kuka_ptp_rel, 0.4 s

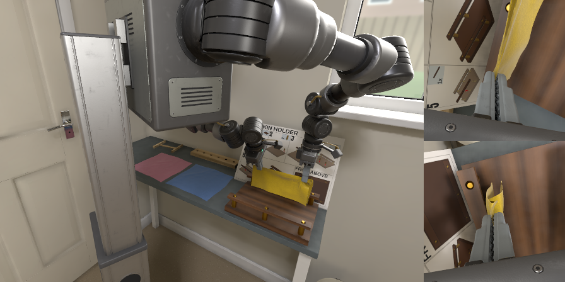R joints 84 13 -121 81 -57 -2 44, 533 -147 149, 0 0 -100, -90 -43 0, 2. L joints 34 7 -84 98 33 -103 165, 452 11 146, 45 15 -88, -79 -40 -47, 2. Torso joints 933. Base. Camera -165 -554 576, 51 77 -37, 84 -54 3

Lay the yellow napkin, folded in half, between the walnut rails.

R: PTP_REL {A1 -1.95, A2 -0.32, A3 -0.47, A4 -1.71, A5 1.74, A6 -1.70, A7 -1.03}
R: GRIP(0.0)
L: PTP_REL {A1 -2.30, A2 -1.82, A3 3.50, A4 -4.36, A5 -0.83, A6 0.63, A7 -4.35}
L: GRIP(0.0)
